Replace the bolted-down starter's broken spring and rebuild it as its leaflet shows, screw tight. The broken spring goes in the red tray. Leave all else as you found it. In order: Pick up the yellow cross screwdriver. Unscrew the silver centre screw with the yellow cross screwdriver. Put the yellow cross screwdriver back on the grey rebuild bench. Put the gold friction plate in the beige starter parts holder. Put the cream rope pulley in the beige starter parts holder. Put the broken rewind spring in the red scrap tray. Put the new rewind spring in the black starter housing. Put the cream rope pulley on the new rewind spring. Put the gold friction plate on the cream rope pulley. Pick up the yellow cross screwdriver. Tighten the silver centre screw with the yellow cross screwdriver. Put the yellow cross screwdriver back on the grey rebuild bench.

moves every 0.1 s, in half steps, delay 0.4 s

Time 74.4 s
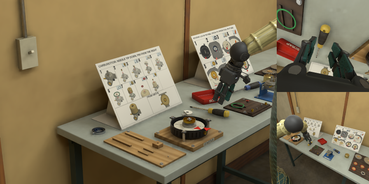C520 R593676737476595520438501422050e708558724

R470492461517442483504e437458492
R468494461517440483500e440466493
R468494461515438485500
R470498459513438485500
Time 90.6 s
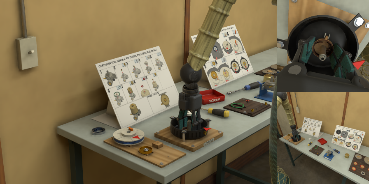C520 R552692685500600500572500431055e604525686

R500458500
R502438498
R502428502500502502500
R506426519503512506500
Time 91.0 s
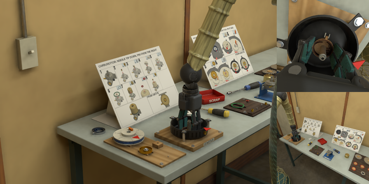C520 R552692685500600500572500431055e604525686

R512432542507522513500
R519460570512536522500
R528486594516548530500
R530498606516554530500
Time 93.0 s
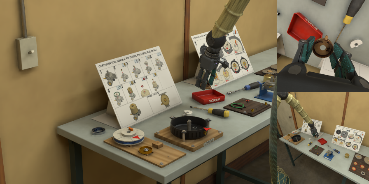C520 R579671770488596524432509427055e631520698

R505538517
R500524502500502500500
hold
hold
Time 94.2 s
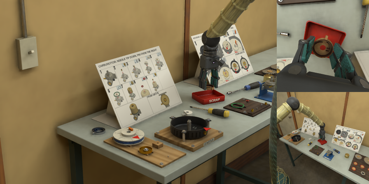C520 R586682791500600500410500457055e631541715

R499518496502500500514
R498510498500500500511
R500504500500500500500
R502500500
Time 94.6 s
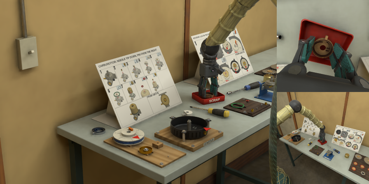C520 R586693792500600500410500457055e629548719

hold
hold
hold
hold
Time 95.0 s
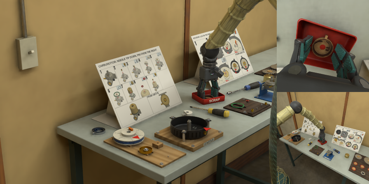C520 R586696792500600500410500457066e628550720

hold
hold
R500498498
R500496498
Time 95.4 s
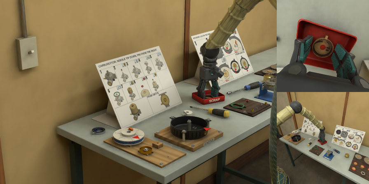C520 R586696792500600500410500457066e628550720

hold
R500498498
hold
hold
R500476498
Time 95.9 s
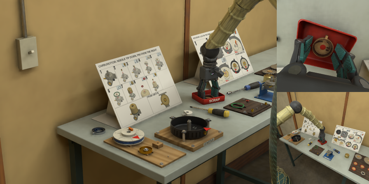C520 R586696792500600500410500457066e628550720

R499448496
R491422483502506502500
R479412465507516505504
R460430440512526510500
R444456419517536513506
R440472410519540513500
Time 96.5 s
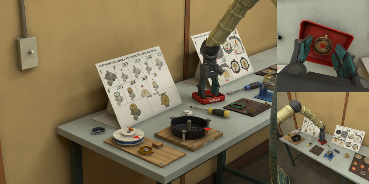C520 R586691791500600500410500457066e629546718

R440474408517542513500
R440478408513540514500
R445484415510536512500
R463492446505522507500e471480453
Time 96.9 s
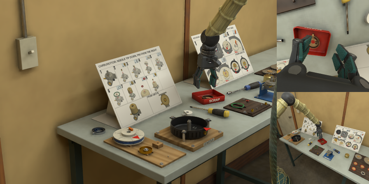C520 R578676780494599510404496474072e624530704

R484498481e513494502
Re533498526
Re536500528
Re538500527
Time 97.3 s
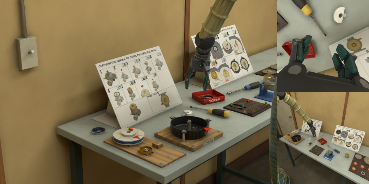C520 R566672760489597524401488503072e608520683

R499496496500500500500e535500526
Re535500526
Re535504526
Re538506527
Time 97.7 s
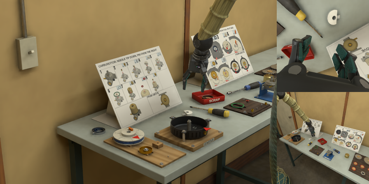C520 R564672758489596524401487506072e613519686

Re540506529
Re540508531
Re543510533
R495500497500502500503e540510529
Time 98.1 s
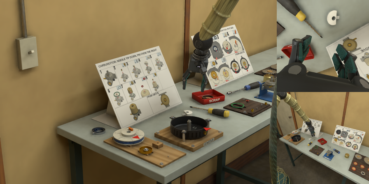C520 R564672758489596524401487506072e620519691

R473496466501514506500e492494489
R448494428500528510500
R432492407498534513500
R429494404494534511500
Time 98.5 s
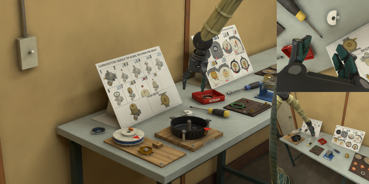C520 R564672758489596524401487506072e629521697

R432496409492532512500
R433502415492528512500e442492442
R429502414492524512500
R422498411492520512500
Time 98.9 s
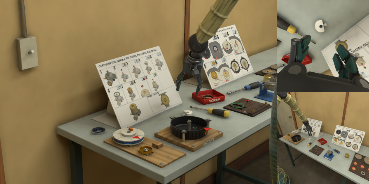C520 R554671746487596526405481523075e619518688

R423498415494516509500
R424500419493514507500
R424500419493510505500e460508461
R422500419493508505500
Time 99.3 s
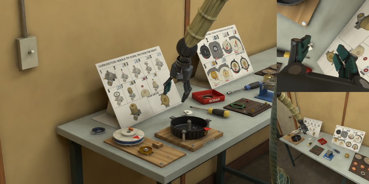C520 R539671727484596524414475544075e605516674

R420500420491506504500
R418500422490504502500
R418500424487502498500
R418500424487502496500e471526499
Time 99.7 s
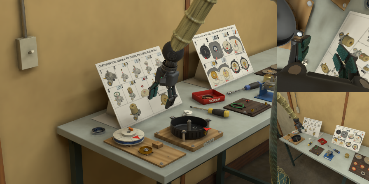C520 R522671709481596521421472554075e594516663

R414500431487500496500
R408502442487498494500
R401510474488498490500
R398516509490500488500
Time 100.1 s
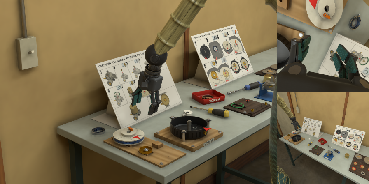C520 R505671691481597515423476559075e586520656

R404520541492500487500e448598547
R412522559493500487500e450606548
R423530565494500489500
R434542557497500493500
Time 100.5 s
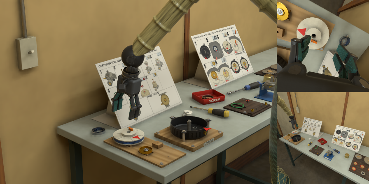C520 R485671680487599507422486561075e577530658

R454552537499500496500
R475552519
R491532508
R498510502
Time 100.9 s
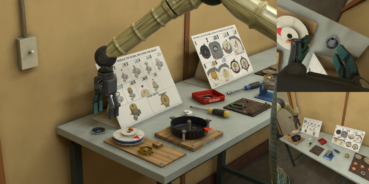C520 R465676691498600500421498562075e565553667

hold
hold
hold
hold
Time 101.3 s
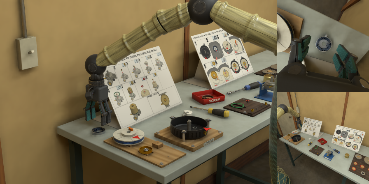C520 R459687696501600499421501562075e559568669

hold
R500500502
hold
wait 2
R500518502500498500500
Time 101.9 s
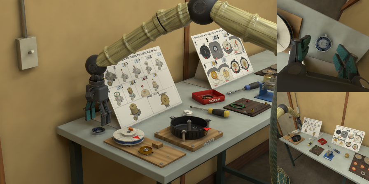C520 R459686696500600500421500562075e559568669

R501536504
R501542504500498498500
R498532502
R500528500
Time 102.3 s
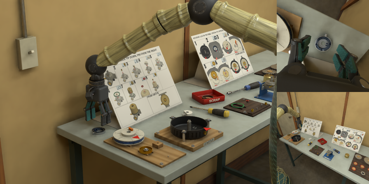C520 R459687697500600500421500562075e559568669

R500524500
R502516500
hold
hold
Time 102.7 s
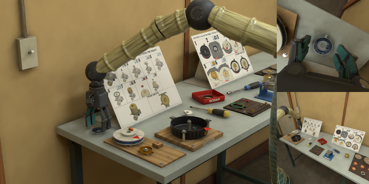C520 R458694697501600500420501560075e557574670

R500498500500500502460
R500500500500500502460
R500500500500500500460
R500500500500500498460
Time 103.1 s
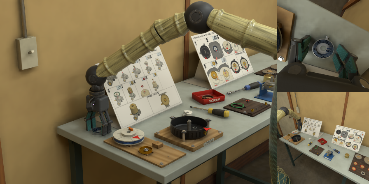C520 R459698697501600500420501560075e557576670

R500500500500500500490e501504506
R500500500500500500490e505500505
R500500500500500500490e500502502
hold
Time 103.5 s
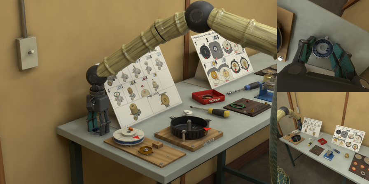C520 R459698697500600500420500560054e557575670

hold
hold
R500462500
R504426497
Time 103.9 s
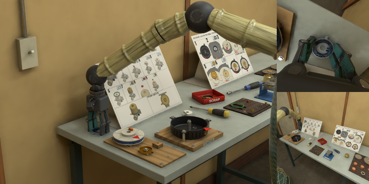C520 R459698698500600500420500561054e557576671

R517404484
R536408467e535406489
R556428451500498500500e542396486
R574454441502494500500e545398479
